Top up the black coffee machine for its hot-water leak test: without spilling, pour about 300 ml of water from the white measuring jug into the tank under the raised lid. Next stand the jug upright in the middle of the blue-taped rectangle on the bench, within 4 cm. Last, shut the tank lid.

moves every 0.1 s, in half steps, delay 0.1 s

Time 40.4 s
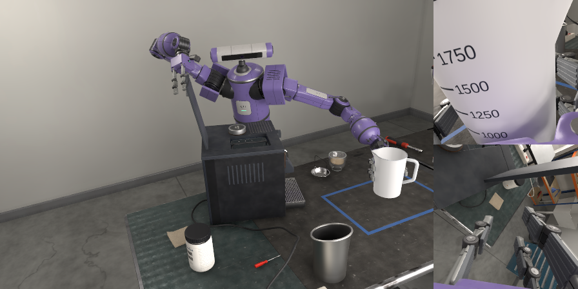C525 R448614640502573432446443437044e406583755 L669716586479506402402504521118e652680718

hold
hold
hold
R500500500496504495500 L500502500
R501498498494508491500e493510500 L500506500499500502500
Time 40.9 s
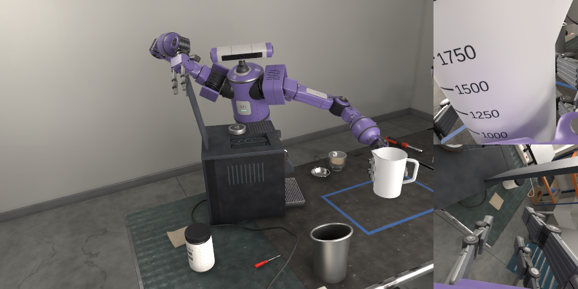C525 R448614640502573432446443438044e406583755 L669716586479506402402504521118e652680718

R503498495492510490500 L500512500
R506498494490512489500e492510497 L498518499
R509498494489514484500e492510502 L498524499
R510496492487516480500e496504507 L498526499500502500500
R509498489483518478500 L499524502
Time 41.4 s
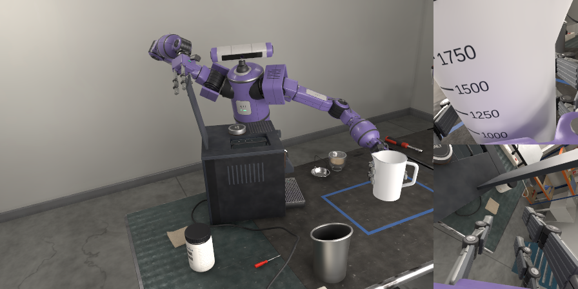C525 R450613638502567426434445448044e405585755 L669720585479505402402503521118e651683716

R512494489483518475500 L500518500
R511498490484518473500 L500514500
R509496489482518472500 L498510499500500500510
R509496489482516472500
R512496489482514472500
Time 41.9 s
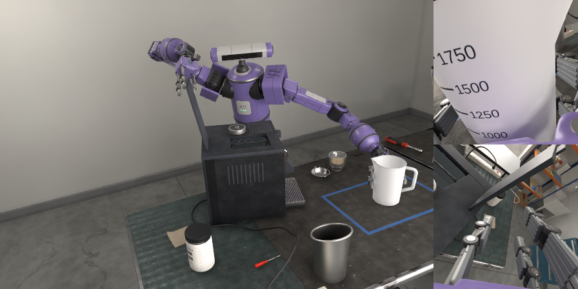C525 R453612635502554416415456470044e403586756 L669726585478504403403503522118e649687713

R513496487483514471500
R513496487485514472500e498504496 L501504503
R512496489483512471500e499502497 L504502509
R514496490484510469500e494510494 L506500520
R514494490484510469500 L506496532
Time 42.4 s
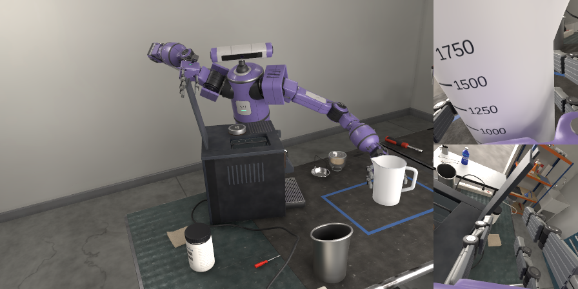C525 R456612632503539408403478487044e402588755 L669726586478505403403503522128e649687714

R510498487484510469500 L508498545
R511492490484506469500 L512492557
R510496492486506473500 L516490569
R509498494489504477500 L517472572
R507498493491504480500 L516454569e517456567
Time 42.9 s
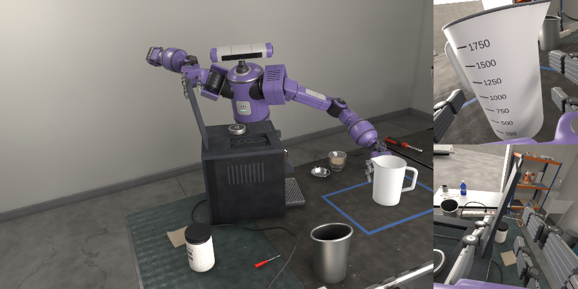C525 R459610629505524403400505496044e400593752 L672725599478505403402503522128e652684727

R504498493491502485500 L511440551e518448554
R505498496493502489500 L504434531
R502500497497500493500 L502440515
L502450508
L501464506
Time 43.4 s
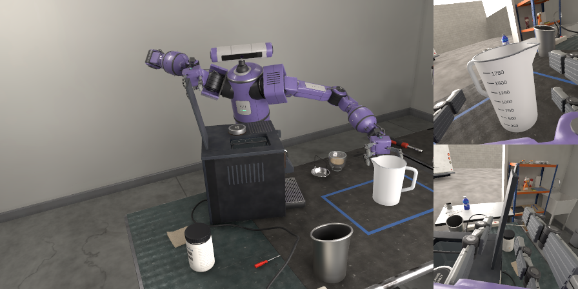C525 R460610627506517402402518497044e399596749 L675709612478505403402503522128e656671741

L502476504
L502488501
hold
hold
hold
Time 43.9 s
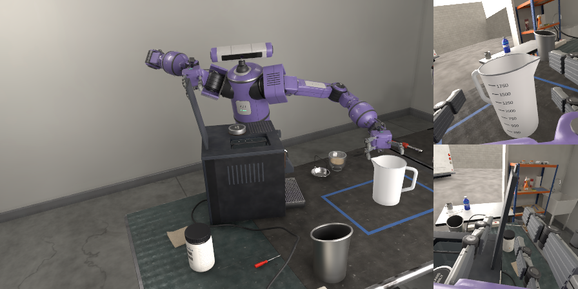C525 R460610627506517402402518497044e398596749 L675703612478505403403503522128e656668743

hold
hold
hold
L502502501
hold
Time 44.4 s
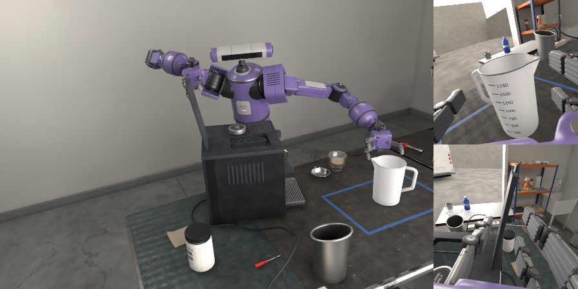C525 R460610627506517402402517497044e398596749 L675704612478505403403503522128e656668743

hold
hold
hold
hold
hold
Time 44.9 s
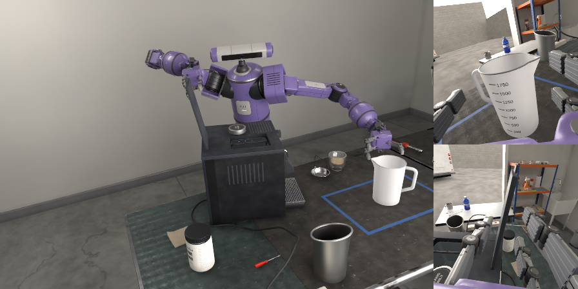C525 R460610627506517402402517497044e398596749 L675704613478505403403503522128e656668743

hold
hold
hold
hold
hold
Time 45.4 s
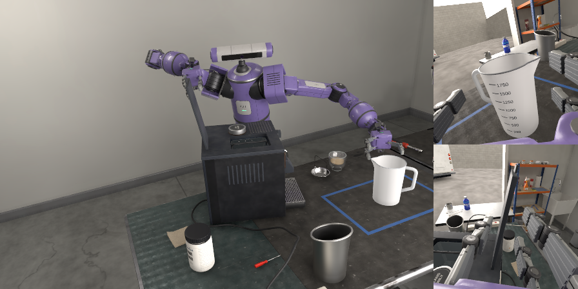C525 R460610627506517402402517497044e398596749 L675704613478505403403503522128e656668743

hold
hold
hold
hold
hold
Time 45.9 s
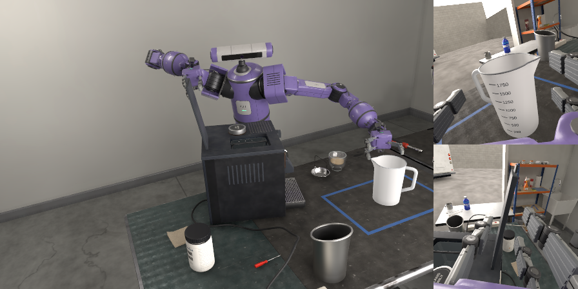C525 R460610627506517402402517497044e398596749 L675704613478505403403503522128e656668743

hold
hold
hold
hold
hold
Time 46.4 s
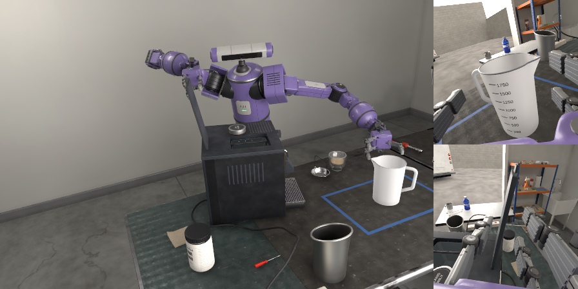C525 R460610627506517402402517497044e398596749 L675704613478505403403503522128e656668743

hold
hold
hold
hold
hold
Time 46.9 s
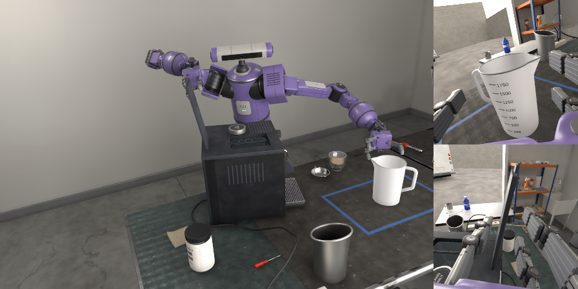C525 R460610627506517402402517497044e398596749 L675704613478505403403503522128e656668743

hold
hold
hold
hold
hold
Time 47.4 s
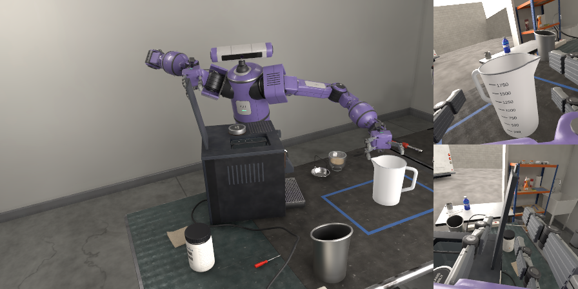C525 R460610627506517402402517497044e398596749 L675704613478505403403503522128e656668743

hold
hold
hold
hold
hold
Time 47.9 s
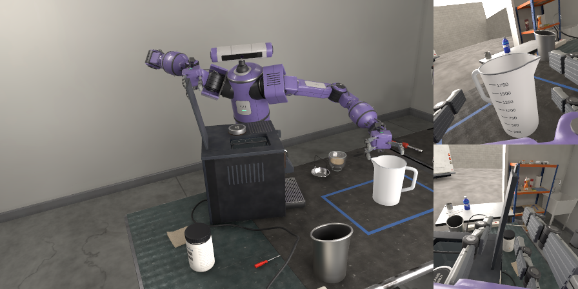C525 R460610627506517402402517497044e398596749 L675704613478505403403503522128e656668743

R500500488
R502500473
R502502454e512492465
R504502441
R505500435
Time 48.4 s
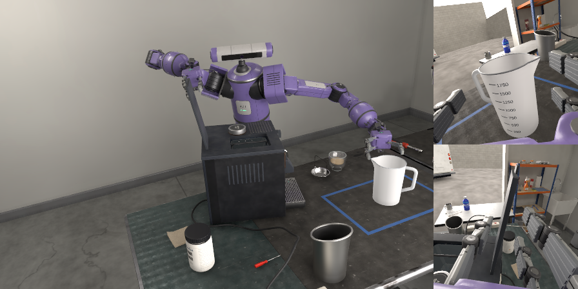C525 R460610622506517402402518497044e400595744 L675704613478505403403503522128e656668743

R504500437
R501500449500500500500e517496461
R503500464502500501482
R511496483500500504500
R517498496499502509500
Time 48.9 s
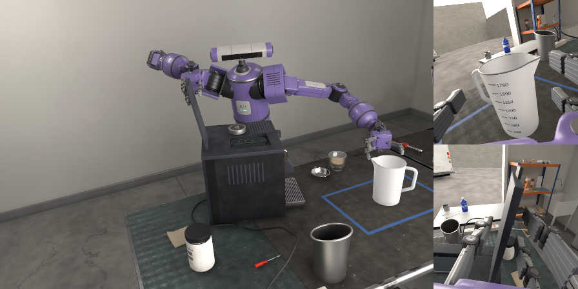C525 R461610606506517402402517497044e404594733 L675704612478505403403503522128e656668743

R525496501499500513500
R532496501500500519500
R544498501500500523500
R553500502499500528500e538470472
R560504502500500531500e542468470
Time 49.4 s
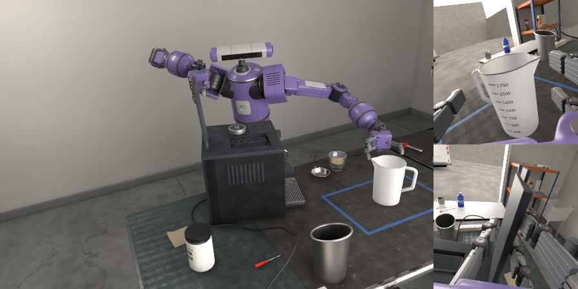C525 R469609606503518402400502497026e409590728 L675704613478505403403503522128e656668743

R563506504499500532500e547470466
R564510502498500534500e552468466
R563514501500500535500e558470463
R563522501500500535500e558474463
R562522503498500537503e563476463
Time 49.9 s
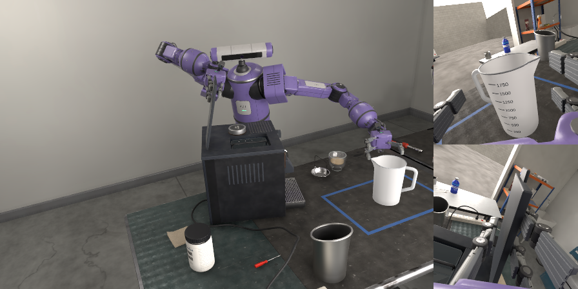C525 R486612607498517401404471497026e423582718 L675704613478505403403503522128e656668743

R557528503500500535500e562480465
R556532501500500535506e566482466
R556534501500500535500e568484467
R553538502501500533505e570490466
R548538502505500534500
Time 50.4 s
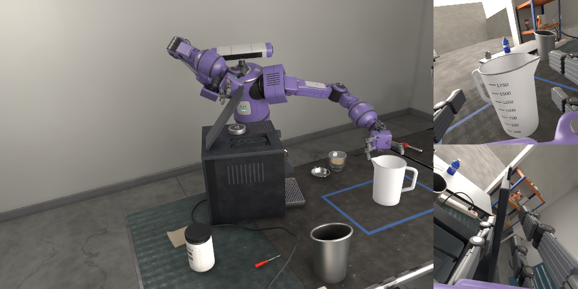C525 R502620607492514401419441498032e441577708 L675704613478505403403503522128e656668743

R547540501509498534503
R543542503514498530500
R538538503518498528500e544498485
R536538503521496527500e529510480
R532538501522496525503e520520475
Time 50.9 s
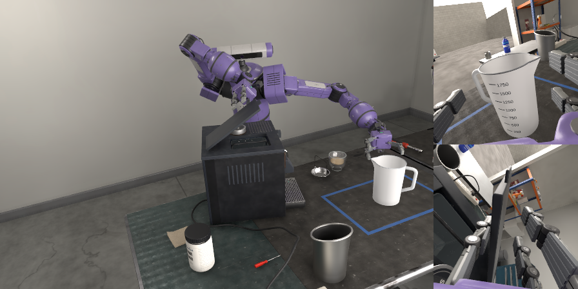C525 R514630607488521403441420489041e457575702 L675704612478505403403503522128e656668743

R526534500520496522500e509524475
R522532502516494519500e506526475
R520526503513494517500e509514485
R516530501512494515500
R516528501509494515500
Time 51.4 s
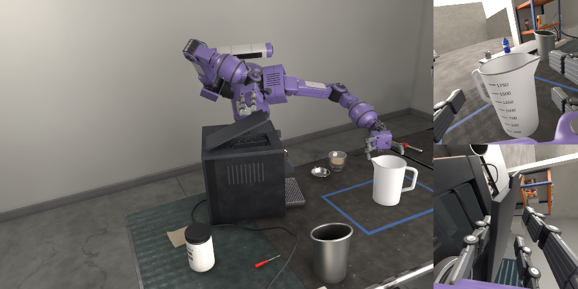C525 R521640608487535407459413473044e461580696 L675704612478505403403503522128e656668743

R514530500509496515500e514514485
R514530500508494517500e505526477
R512532500507494516500e505524480
R509528501503494514500
R508524503501496510500
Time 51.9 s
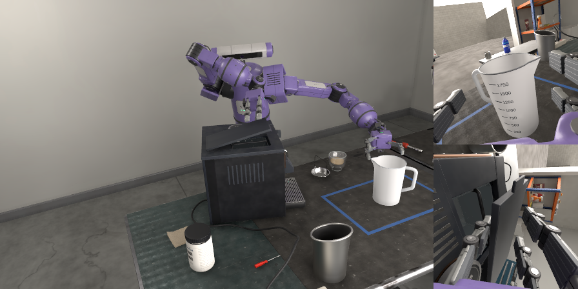C525 R525648608486541410475410464044e464585691 L675704612478505403403503522128e656668743

R506518501499496509500
R503516502500496507500
R500508507
R499502516
R500498531
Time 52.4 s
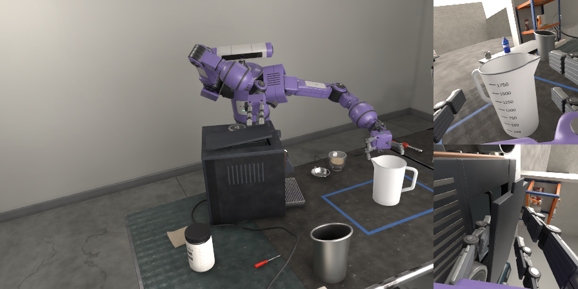C525 R527653609486540409483409463044e467586690 L675704612478505403403503522128e656668743

R500498542
R498500548e491496504
R498500546e482508498
R498500534e488506497
R498500522502502501460e496500500
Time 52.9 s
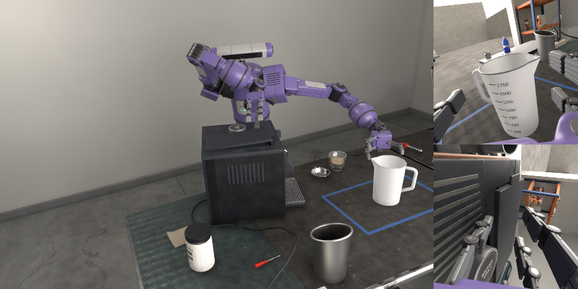C525 R526653621486540409483409463044e464586691 L675704613478505403403503522128e656668743

R503492511502500501460e500494504
R506482501502500501460
R512476489507500500460
R522478476513500498471
R530486460516500501500
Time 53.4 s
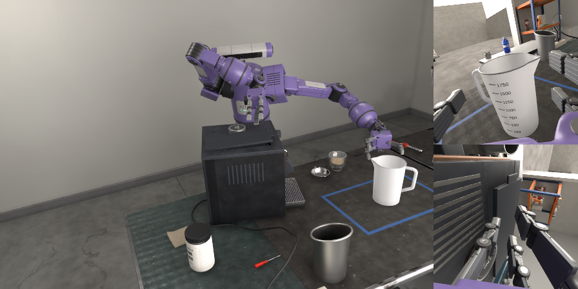C525 R528649622486542411483410460010e464584692 L675704613478505403403503522128e656668743

R533500450518500502500
R528508451514500500500
R522512457510500499500
R512512470
R504510479502498501500
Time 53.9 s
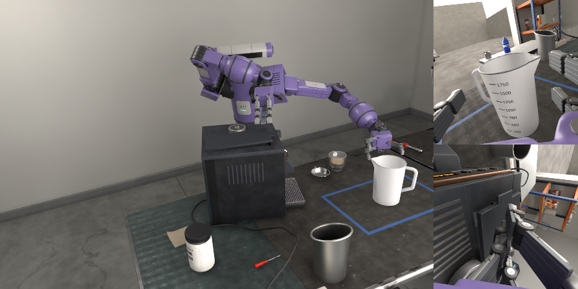C525 R535650609485555418483417448000e470589688 L675704612478505403403503522128e656668743

hold
hold
hold
R500500500
hold
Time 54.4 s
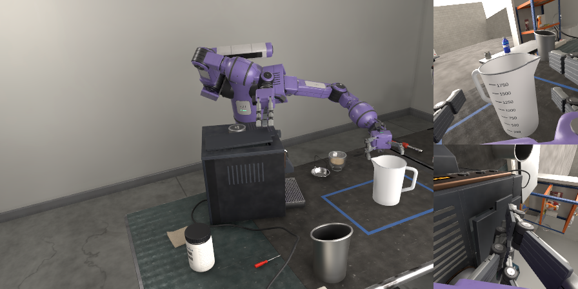C525 R536650607485555418484417447000e470589687 L675704613478505403403503522128e656668743

hold
hold
hold
hold
hold
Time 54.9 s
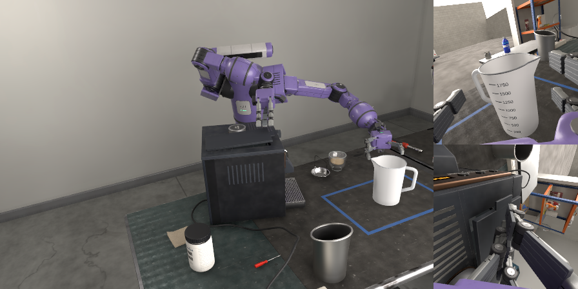C525 R536651607485555418484417447000e470589687 L675704612478505403403503522128e656668743

hold
hold
hold
hold
hold
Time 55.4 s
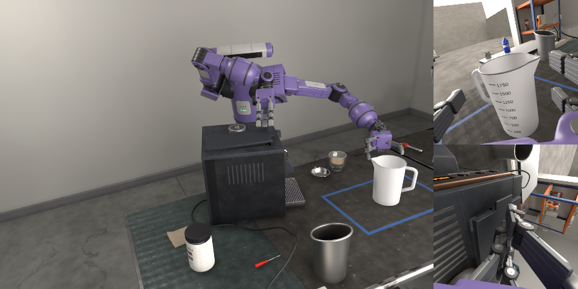C525 R536651607485555418484417447000e470589687 L675704612478505403403503522128e656668743

hold
hold
hold
hold
hold
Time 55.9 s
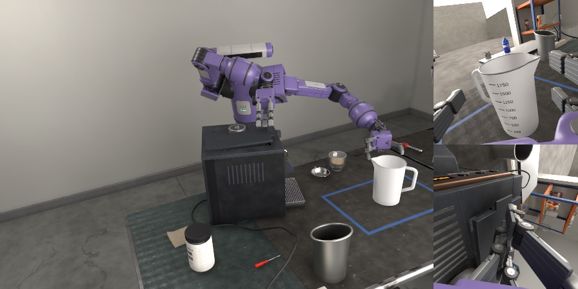C525 R536651607485555418484417447000e470589687 L675704613478505403403503522128e656668743

hold
hold
hold
hold
hold
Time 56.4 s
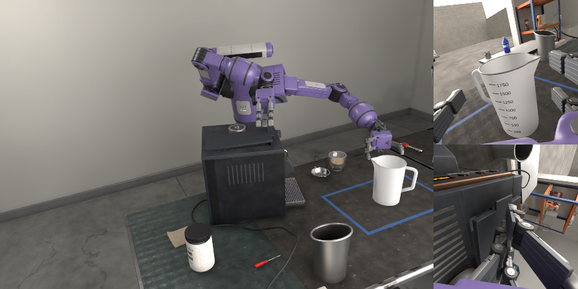C525 R536651607485555418484417447000e470589687 L675704613478505403403503522128e656668743

hold
hold
hold
hold
hold
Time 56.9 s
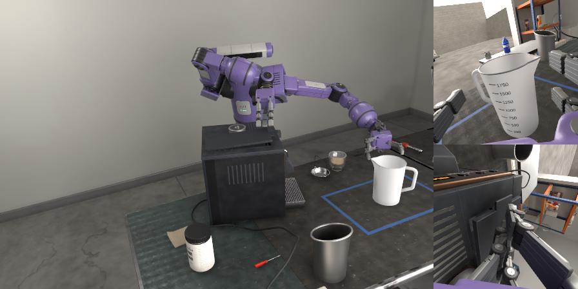C525 R536651607485555418484417447000e470589687 L675704613478505403403503522128e656668743

hold
hold
hold
hold
hold
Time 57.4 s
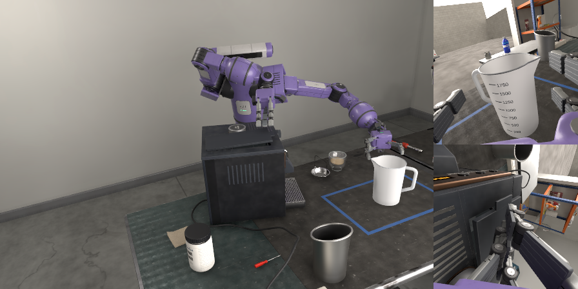C525 R536651607485555418484417447000e470589687 L675704613478505403403503522128e656668743

hold
hold
R500504500
R500508500498500499500
R500512500
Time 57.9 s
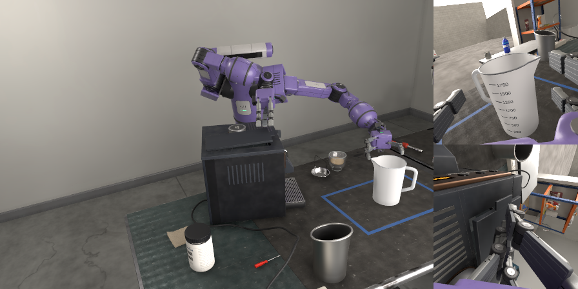C525 R536651607485555418483417447000e470590687 L675704613478505403403503522128e656668743

R500512500
R500512500
R500512500
R500512500
R500512500
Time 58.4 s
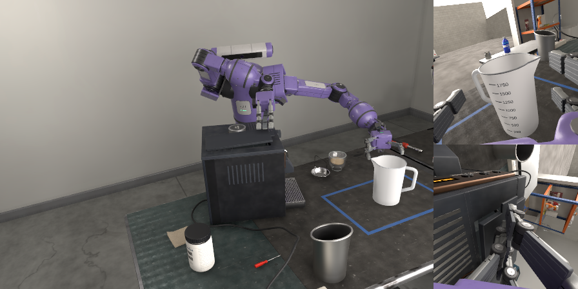C525 R536654607486554417483416448000e471591686 L675704613478505403403503522128e656668743

R500512500
R500512500e508502498
R500512500e508502498
R500514500e507504497
R500514500
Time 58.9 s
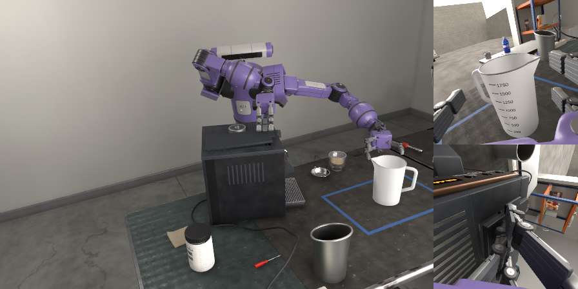C525 R536656607485554417484416448000e472592686 L675704613478504403403503522128e656668743

hold
R500504500
R500492500
R498476503
R495458504501502498540
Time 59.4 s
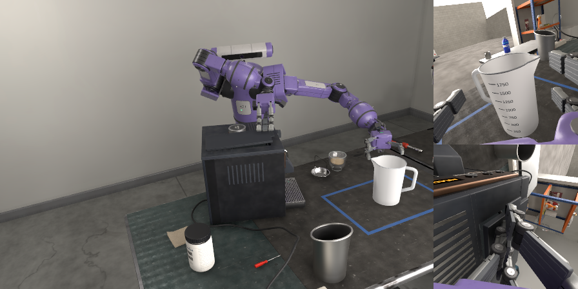C525 R536656607485554417484416448000e472591686 L675704613478505403403503522128e656668743

R490440508501502498540
R487430513501500498540
R481424519500500500540 L500500500
R475422522500500500540
R470428526500500500540e469460539
